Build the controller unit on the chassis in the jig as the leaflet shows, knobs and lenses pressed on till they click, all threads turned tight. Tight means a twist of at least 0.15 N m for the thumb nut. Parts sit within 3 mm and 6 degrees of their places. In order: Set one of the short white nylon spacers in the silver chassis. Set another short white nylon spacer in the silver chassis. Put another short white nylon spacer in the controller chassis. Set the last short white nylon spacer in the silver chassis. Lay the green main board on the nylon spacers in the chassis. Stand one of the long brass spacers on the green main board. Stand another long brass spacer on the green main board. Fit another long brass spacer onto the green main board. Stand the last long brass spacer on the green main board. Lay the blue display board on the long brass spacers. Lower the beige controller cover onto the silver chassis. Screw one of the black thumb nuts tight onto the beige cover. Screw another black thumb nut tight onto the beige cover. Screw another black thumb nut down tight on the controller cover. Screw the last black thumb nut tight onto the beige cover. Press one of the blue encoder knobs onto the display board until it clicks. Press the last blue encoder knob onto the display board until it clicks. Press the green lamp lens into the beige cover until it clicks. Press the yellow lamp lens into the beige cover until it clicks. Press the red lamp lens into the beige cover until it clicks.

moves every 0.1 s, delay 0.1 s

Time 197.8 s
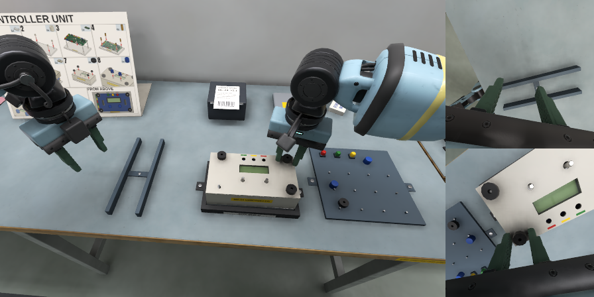C551 R537604327501600501403501524029e602545285 L427596325500600500555500583055e370532274 E504550

R500500501500447499500e500498500
R500500501500447499500
R500500500500450500482
R500500499500470500500
R500500500500494500500
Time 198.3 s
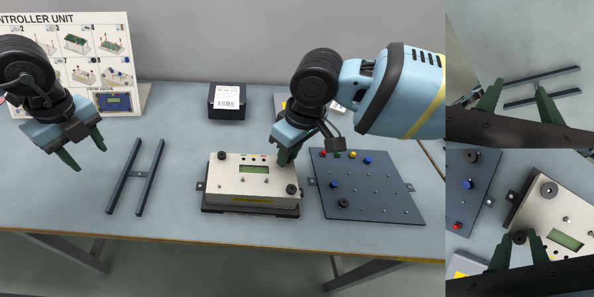C551 R537604327501600501427501432025e603545285 L427596325500600500555500583055e370532274 E504550

R500500500500522500500e500497500
R500500500500544500500
R500500500500552500500
R500500500500554501500e500500500
R500500500500554501500
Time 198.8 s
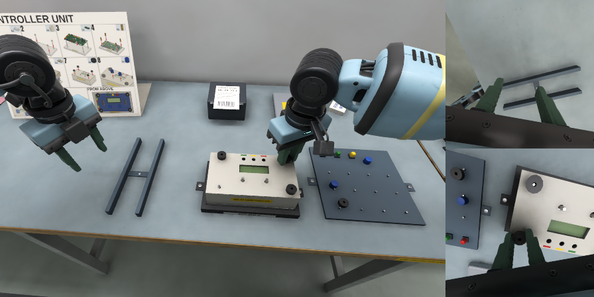C551 R537604327501600501404501471021e602545285 L427596325500600500555500583055e370532274 E504550

R500499500500553500500
R500499500500553500500
R500499500500554501500e500500500
R500499500501554501500
R500499500501554500500
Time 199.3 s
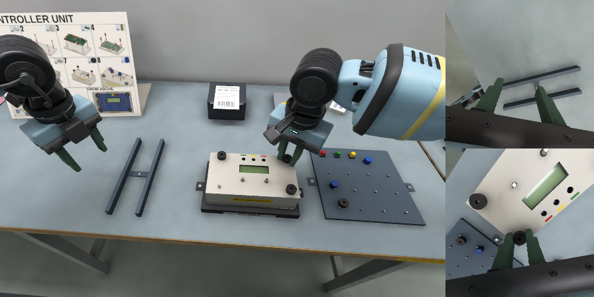C551 R537604327501600500426501567021e602546285 L427596325500600500555500583055e370532274 E504550

R500499500500553501500e499500501
R499499500500553501500
R500499500500553500500
R500499500500553500500e500500500
R500499500501553500500
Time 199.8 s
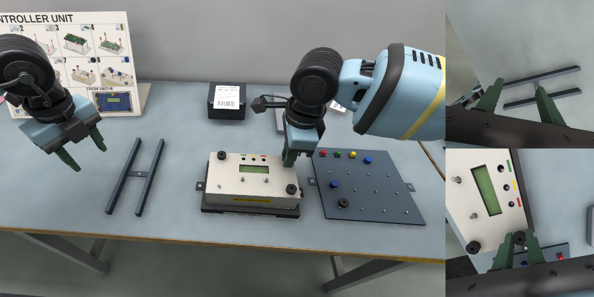C551 R537604327501600500519500598021e602547285 L427596325500600500555500583055e370532274 E504550

R500499500501554500500
R500499500501554501500e500500500
R500499500501554501500
R500499500500553501500
R500499500500554500500
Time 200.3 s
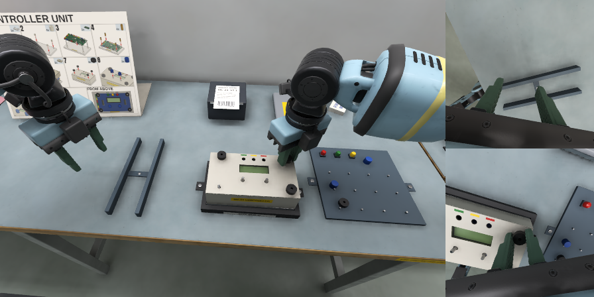C551 R537604327501600501594499535021e603547285 L427596325500600500555500583055e370532274 E504550

R500499500500554500500e500500500
R500499500500554501500
R500499500500554501500
R500499500500554501500e500500500
R500499500500554500500
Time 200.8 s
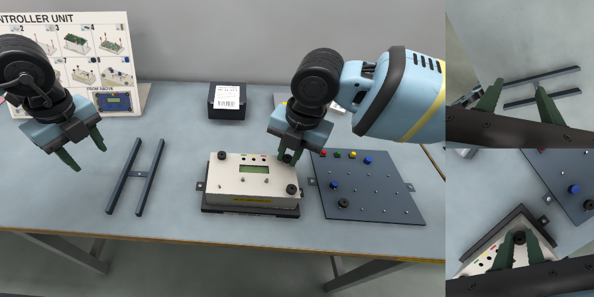C551 R537604327501600500579500438021e603549285 L427596325500600500555500583055e370532274 E504550

R500499500501553500500
R500499500501554500500
R500499500501550501500e500501500
R500499500501531501500
R500499500500511500500
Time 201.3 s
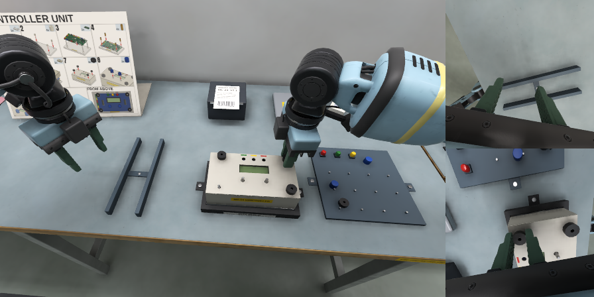C551 R537604327501600501484501401021e603550285 L427596325500600500555500583055e370532274 E504550

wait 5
R500498500
hold
hold
R500498500500499500510
R500498500500494500508
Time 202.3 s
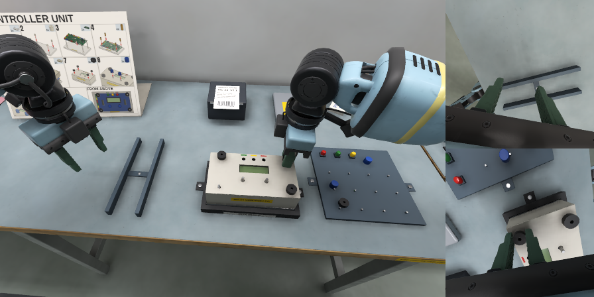C551 R537604327501600501480501402021e602550285 L427596325500600500555500583055e370532274 E504550

R500499500500476500500
R500501500500457500500e499497501
R500501500500448500500
R500500500500446499500
R500500499500447499500e500497500
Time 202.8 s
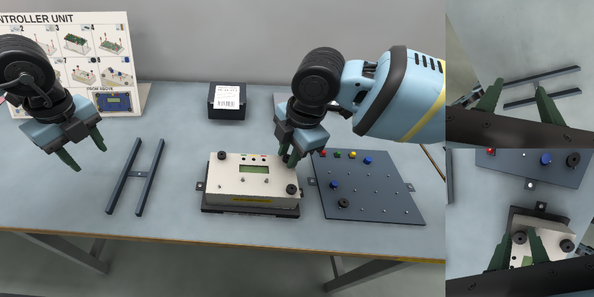C551 R537604327500600501545501411029e603549285 L427596325500600500555500583055e370532274 E504550

R500500500500446500500
R500500500500447500500
R500500500500447499500e499497501
R500499500500446499500
R500500500499446499500
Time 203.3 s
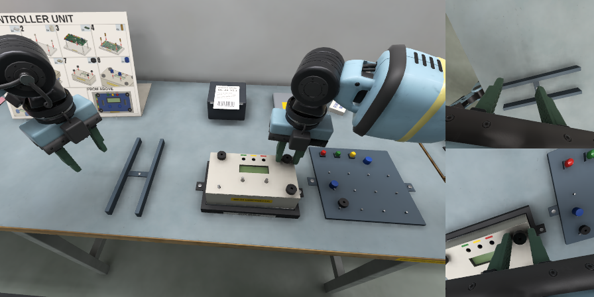C551 R537603327501600501600499502029e603548285 L427596325500600500555500583055e370532274 E504550

R500501500499447500500e499497501
R500500500500447500500
R501499500500446500500
R500500500500446499500
R500500500500446499500e500497500
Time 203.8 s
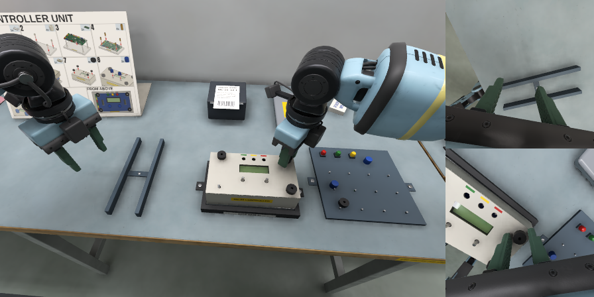C551 R537603327501600500559500581029e603547285 L427596325500600500555500583055e370532274 E504550

R500500500500446500500
R500500500500446500500
R500501500500447500500e500497500
R500499500500446499500
R500499500500446499500
